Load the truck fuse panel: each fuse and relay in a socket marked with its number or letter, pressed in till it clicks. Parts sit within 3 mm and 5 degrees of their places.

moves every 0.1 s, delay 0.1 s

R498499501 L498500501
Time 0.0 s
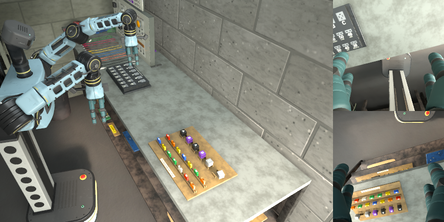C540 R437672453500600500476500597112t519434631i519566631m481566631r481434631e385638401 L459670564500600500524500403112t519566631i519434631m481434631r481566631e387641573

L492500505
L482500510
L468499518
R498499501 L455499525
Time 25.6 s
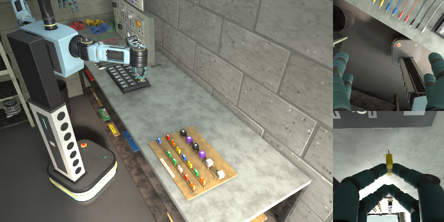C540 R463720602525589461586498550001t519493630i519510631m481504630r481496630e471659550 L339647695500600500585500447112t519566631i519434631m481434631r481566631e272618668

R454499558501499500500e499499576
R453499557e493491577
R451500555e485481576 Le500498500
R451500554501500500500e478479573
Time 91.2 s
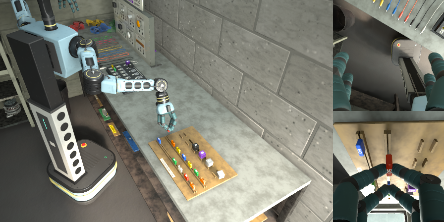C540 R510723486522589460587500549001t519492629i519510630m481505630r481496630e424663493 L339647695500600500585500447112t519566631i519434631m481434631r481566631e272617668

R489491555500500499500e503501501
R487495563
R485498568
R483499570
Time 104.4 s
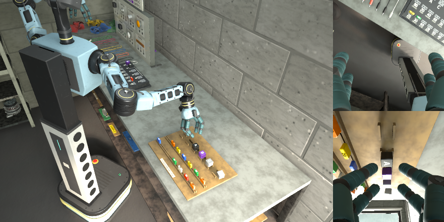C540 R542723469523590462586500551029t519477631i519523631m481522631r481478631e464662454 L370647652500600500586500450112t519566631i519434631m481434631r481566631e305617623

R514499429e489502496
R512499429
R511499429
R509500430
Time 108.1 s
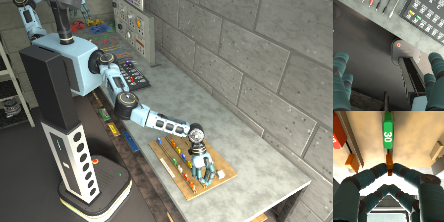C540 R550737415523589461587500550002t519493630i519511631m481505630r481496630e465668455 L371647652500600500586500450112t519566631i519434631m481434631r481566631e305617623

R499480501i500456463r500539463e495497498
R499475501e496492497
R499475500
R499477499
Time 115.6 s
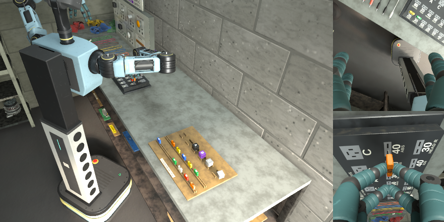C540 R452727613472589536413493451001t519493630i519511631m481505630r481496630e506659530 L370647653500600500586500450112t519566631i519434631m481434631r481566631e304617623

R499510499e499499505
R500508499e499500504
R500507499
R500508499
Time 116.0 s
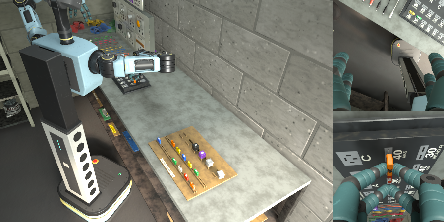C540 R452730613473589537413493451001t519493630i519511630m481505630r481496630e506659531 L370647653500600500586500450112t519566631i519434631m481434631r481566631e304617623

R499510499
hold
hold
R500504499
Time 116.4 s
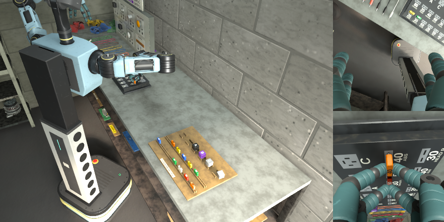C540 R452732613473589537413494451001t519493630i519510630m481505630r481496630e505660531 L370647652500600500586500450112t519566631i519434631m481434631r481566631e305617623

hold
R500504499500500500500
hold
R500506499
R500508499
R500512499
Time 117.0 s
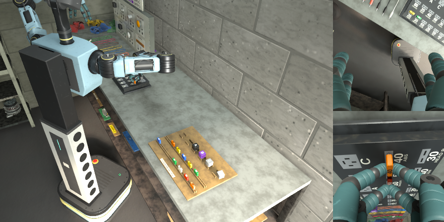C540 R452733613473589536413494451001t519493630i519510630m481505630r481496630e505660532 L370647652500600500586500450112t519566631i519434631m481434631r481566631e305617623

R500512500
R499513500
Rt500530478i500457464
R500510500
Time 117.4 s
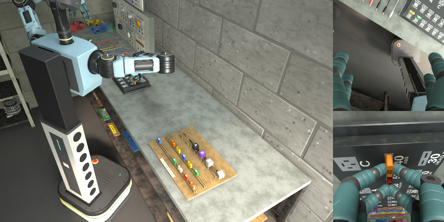C540 R452733613473589537413494451001t519493630i519510630m481505630r481496630e505661532 L370647652500600500586500450112t519566631i519434631m481434631r481566631e305617623

R500506500
R500502499
R500499499
R500498498
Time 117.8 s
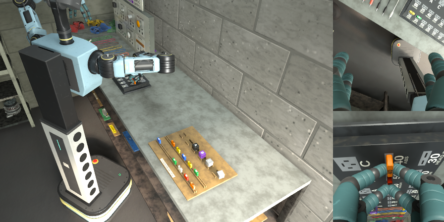C540 R452733613473589536413494451001t519493629i519511630m481505630r481496630e505661532 L370647653500600500586500450112t519566631i519434631m481434631r481566631e305618623

R500498498
hold
hold
hold
R500499499t500523486i500465476m500468475r500532475
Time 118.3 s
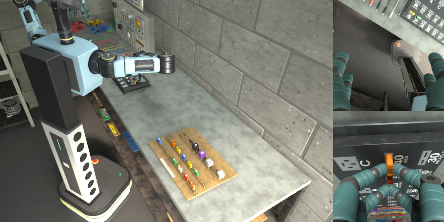C540 R452733613473589536413494451002t519493630i519511630m481505630r481496630e505661531 L370647653500600500586500450112t519566631i519434631m481434631r481566631e304617623

Rt500508496i500486494m500488493r500513493
Rt500499500i500501500m500501500r500499500
R500498499t500497500i500503500m500503500r500497500
R500492499t500496500i500505500m500504500r500495500
R501486498t500482500i500517499m500517500r500482500
R507479496500503500500t500483501i500517500m500518501r500481501
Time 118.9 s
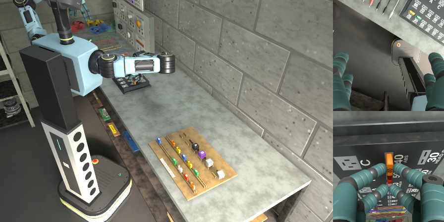C540 R452732613473589537413494451011t519488630i519515631m481509630r481491630e506660531 L370647653500600500586500450112t519566631i519434631m481434631r481566631e305617623

R516476492500507500500i500510500m500515500
R530478486500513500500m500508500r500492500
R541483481500518500500i500499500m500504500
R549490476500522500500
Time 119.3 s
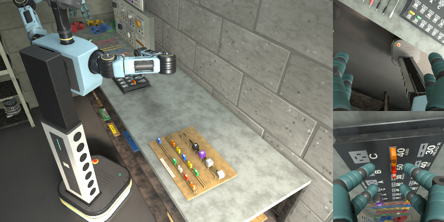C540 R458724611476589539409494459039t519473631i519528631m481526631r481474631e507658521 L370647653500600500586500450112t519566631i519434631m481434631r481566631e304617623

R552494474500524499500
R553497472500525499500
R552499471500525499500
R550500470500525499500
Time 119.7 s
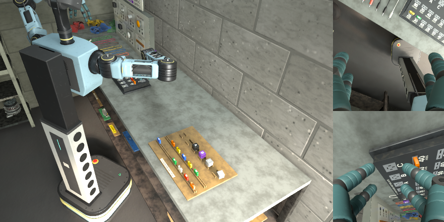C540 R476722602488589544401494485038t519473631i519527631m481527631r481473631e506658505 L370647652500600500586500450112t519566631i519434631m481434631r481566631e305617623

R549500469499524499500
R547500467499524500500
R546500466499525500500
R544500465500525499500
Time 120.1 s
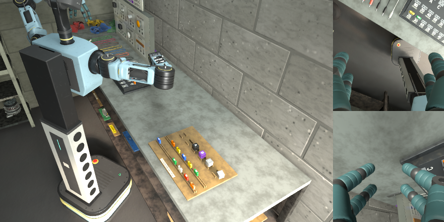C540 R493722592501589545401494513038t519473631i519527631m481527631r481473631e502659491 L370647653500600500586500450112t519566631i519434631m481434631r481566631e305617623

R543499465500525499500
R541499464500524499500
R540500462499524499500e483503473
R538500461499525499500e482504475
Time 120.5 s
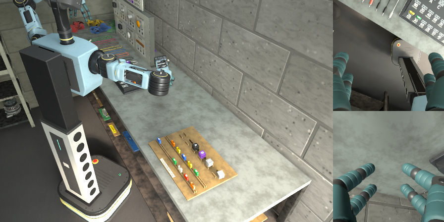C540 R508722581514589543409494541038t519473631i519527631m481527631r481473631e496659480 L370647652500600500586500450112t519566631i519434631m481434631r481566631e305618623

R537500460499525499500e483505478
R535499460500525499500
R534500459499525499500
R532500458499525499500
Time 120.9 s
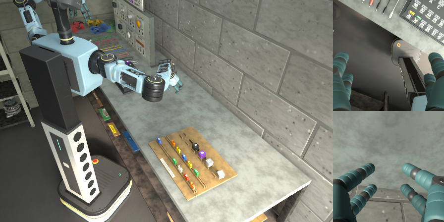C540 R522722567526589537424495565038t519473631i519527631m481527631r481473631e490660472 L370647652500600500586500450112t519566631i519434631m481434631r481566631e305617623

R530499457499524499500
R528499455500524500500e483504485
R527499454500524500500
R526499454500525499500
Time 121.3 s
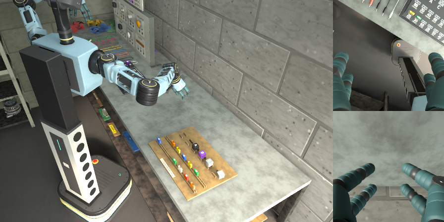C540 R532722553535589528446495584038t519473631i519527631m481527631r481473631e484661466 L370647653500600500586500450112t519566631i519434631m481434631r481566631e305617623

R524500453499525499500
R522500452499525499500
R521499451499525500500e486503490
R519499450499525500500e486503490
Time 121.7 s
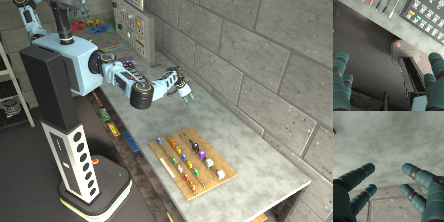C540 R541722537542589516472496596038t519473631i519527631m481527631r481473631e479661462 L370647652500600500586500450112t519566631i519434631m481434631r481566631e305617623

R518499450499524500500e486503490
R516499448499524499500e487501492
R514499447499525499500e487501492
R513499446499525500500e488501493
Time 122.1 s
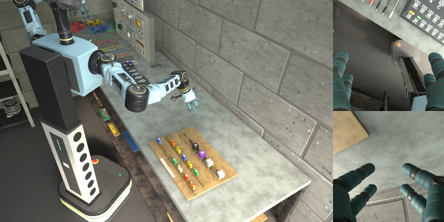C540 R548722520545589503500497600038t519473631i519527631m481527631r481473631e474662459 L370647652500600500586500450112t519566631i519434631m481434631r481566631e305617623

R511500446499525500500e489502494
R510499445499525500500e489501494
R508500444499524500500e490501495
R506499442499524500500e488502494
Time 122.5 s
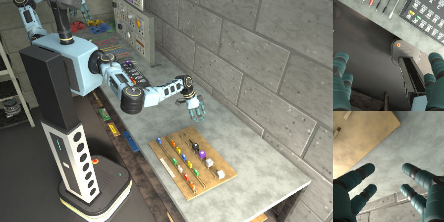C540 R552722501544589490529497596038t519473631i519527631m481527631r481473631e470662457 L371647652500600500586500450112t519566631i519434631m481434631r481566631e305617623

R505499442499524500500
R503499441499525499500
R502500441499525499500
R500501441499525500500
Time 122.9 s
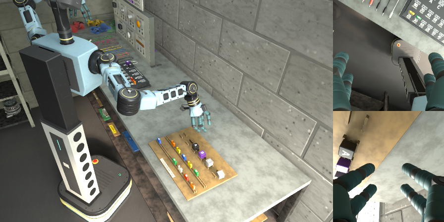C540 R554722481539589477554498584038t519473631i519527631m481527631r481473631e467662455 L371647652500600500586500450112t519566631i519434631m481434631r481566631e305617623

R498503441499524500500e495503498
R497506446499522500500
R496510453499520500500
R496513463499517500500
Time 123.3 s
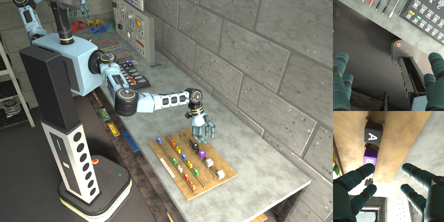C540 R554724462531589467575498566038t519473631i519527631m481527631r481473631e466663455 L370647652500600500586500450112t519566631i519434631m481434631r481566631e305617623

R497515474500514500500
R498514484500509500500
R498512492500506500500
R498508497
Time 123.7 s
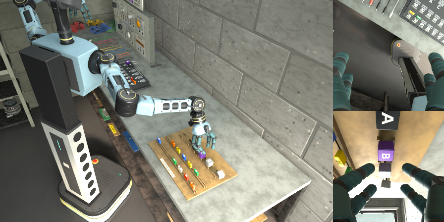C540 R553729453525589463584499554038t519473631i519527631m481527631r481473631e467664455 L371647652500600500586500450112t519566631i519434631m481434631r481566631e305617623

hold
hold
hold
hold
hold
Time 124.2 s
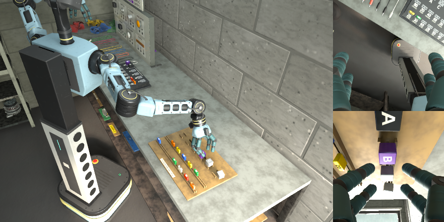C540 R553731453525589462585499553038t519473631i519527631m481527631r481473631e467664455 L371647652500600500586500450112t519566631i519434631m481434631r481566631e305617623

hold
R498499500
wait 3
R498505501499502500500
R497512501498504500500
R497514501
R498512500
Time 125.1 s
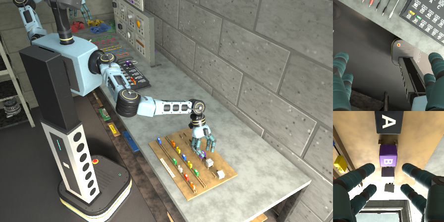C540 R553733453523589461586500550038t519473631i519527631m481527631r481473631e468665456 L370647652500600500586500450112t519566631i519434631m481434631r481566631e305617623

R499507500
hold
hold
hold
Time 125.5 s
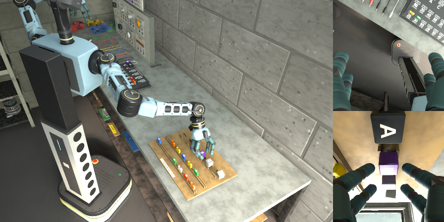C540 R552736453523589460587500550038t519473631i519527631m481527631r481473631e469665456 L371647652500600500586500450112t519566631i519434631m481434631r481566631e305617623

Rt500506500i500495500m500494500r500506500
Rt500504499i500496499m500495499r500505499
Rt500514496i500479494m500479493r500521493
Rt500504500i500496500m500496500r500505500
Rt500499501i500502501m500498501r500502501
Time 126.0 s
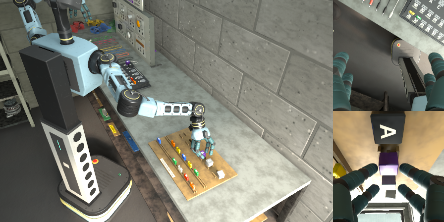C540 R553736453523589460587500550022t519480629i519519629m481516628r481484628e469665456 L371647652500600500586500450112t519566631i519434631m481434631r481566631e305617623

Rt500499501i500499501m500503502r500498502
Rt500513495i500478491m500481492r500519492
R499500500t500526488i500461478m500464478r500536478
Rt500531482i500456469m500461470r500539470
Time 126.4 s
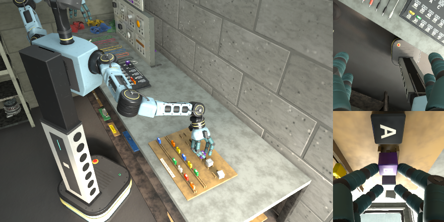C540 R552736453523589460587500550021t519481630i519518630m481508627r481493627e469665456 L371647652500600500586500450112t519566631i519434631m481434631r481566631e305617623

Rt500530484i500458471m500470477r500530477
Ri500457470
Ri500457471m500471478
R499498500i500458471r500529478e499504500
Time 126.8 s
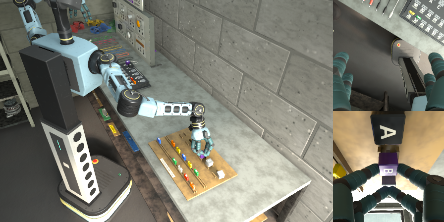C540 R552736453523589460587500550019t519482629i519518630m481505626r481496626e469665456 L371647652500600500586500450112t519566631i519434631m481434631r481566631e305617623

R499494500
R499488500t500528486i500458472m500472479r500528479
R499481500
R498475499
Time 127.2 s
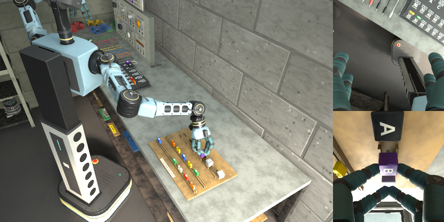C540 R553733453523589460587500550019t519482629i519518630m481505626r481495626e468665456 L371647652500600500586500450112t519566631i519434631m481434631r481566631e305617623

R498474499t499527486i500459473m500472480
R499477499
R499485500t500527487m500473480r500527480
R499492500
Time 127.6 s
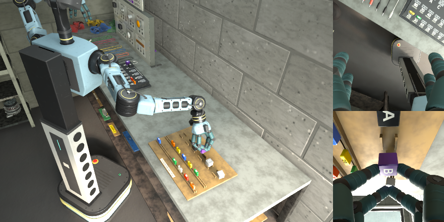C540 R552725453523589460587500550020t518482629i519518630m481505626r481495626e467663455 L370647652500600500586500450112t519566631i519434631m481434631r481566631e305617623

R499497500m500473480
Ri500460474m500473481
hold
hold
R497491505t499529485i500457470m500470477r500530477
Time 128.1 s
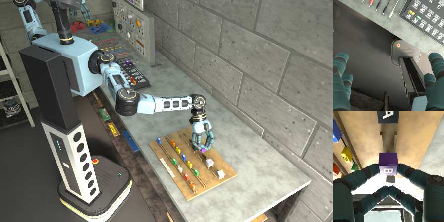C540 R552725453523589460587500550020t519482629i519518630m481505626r481495626e467663455 L371647652500600500586500450112t519566631i519434631m481434631r481566631e305617623

R494485511i500456469m500470476r500530476
R488481524t500530484i500456468r500531475
R483484536e496498498
R478488550e500500500
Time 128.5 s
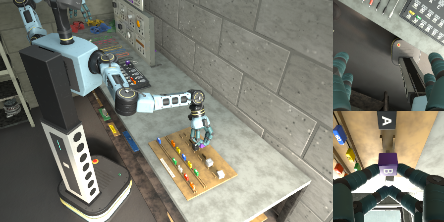C540 R550720460523589460587500550019t519482629i519518630m481505626r481495626e466662455 L371647652500600500586500450112t519566631i519434631m481434631r481566631e305617623

R474493558e502503501
R471497563e508503504
R470499565
R469500565
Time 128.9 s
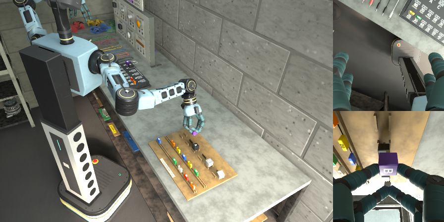C540 R541718480524588460587499550019t519482629i519518630m481505626r481495626e468662455 L370647652500600500586500450112t519566631i519434631m481434631r481566631e305617623

R469500565
R468500565e527501515
R468500566e532503520
R468500565
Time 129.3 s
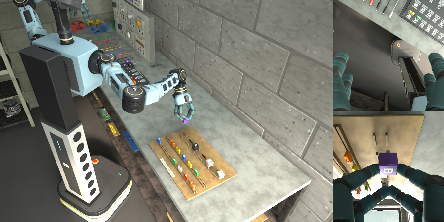C540 R530718502524588460587500550019t519482629i519518630m481505626r481495626e476662460 L370647652500600500586500450112t519566631i519434631m481434631r481566631e305617623

R468499565
R467499564
R467499564
R466500564
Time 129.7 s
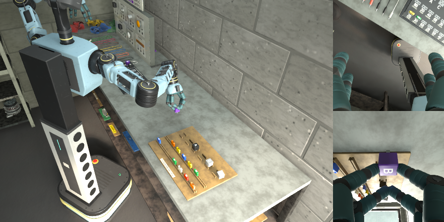C540 R520718523524588460587500550019t519482629i519518630m481505626r481495626e489661472 L371647652500600500586500450112t519566631i519434631m481434631r481566631e305617623

R466500564501500501500
R465500564
R465499564
R465499564e525488571
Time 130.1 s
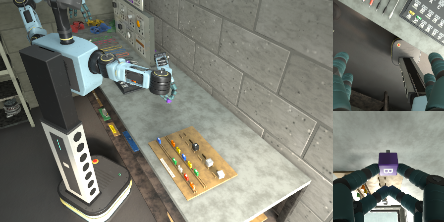C540 R509718545523588460587500550019t519482629i519518630m481505626r481495626e502658492 L371647652500600500586500450112t519566631i519434631m481434631r481566631e305617623

R465499564e519488574
R465500564e512487576
R464500563
R464499563
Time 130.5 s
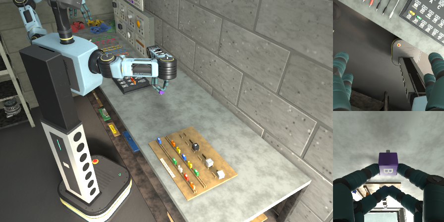C540 R497719566523588459587500550019t519482629i519518630m481505626r481495626e507654517 L370647653500600500586500450112t519566631i519434631m481434631r481566631e304617623

R464499563
R463499563
R463500563
R463500562e474498565
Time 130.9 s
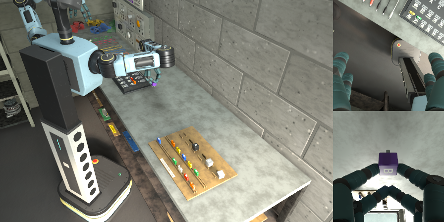C540 R485718587523588459587500550019t519482629i519518630m481505626r481495626e503654541 L370647653500600500586500450112t519566631i519434631m481434631r481566631e304617623

R462500562502499501500e467492564
R462500561e462492560
R463500560
R466500555
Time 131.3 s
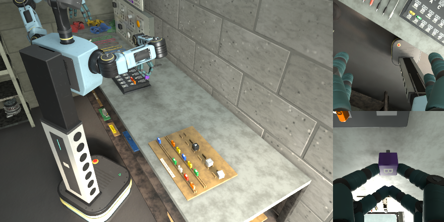C540 R473719608522589460587501550019t519482629i519518630m481505626r481495626e491652561 L370647653500600500586500450112t519566631i519434631m481434631r481566631e304617623

R470501549
R475503540
R480505532
R485506522t499529485i500456467
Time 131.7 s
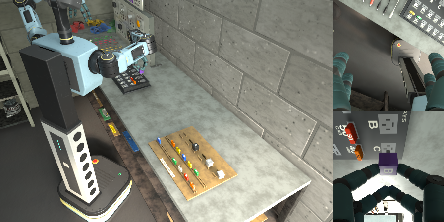C540 R464719623522589460587501550019t519482629i519518630m481505626r481495626e477655574 L370647653500600500586500450112t519566631i519434631m481434631r481566631e304617623

R491507514
R496505507
hold
hold
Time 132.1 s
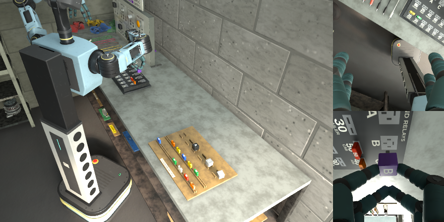C540 R461721627522589460586501550019t518482629i519518630m481505626r481495626e473657577 L370647653500600500586500450112t519566631i519434631m481434631r481566631e304617623

hold
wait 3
R501500497
hold
hold
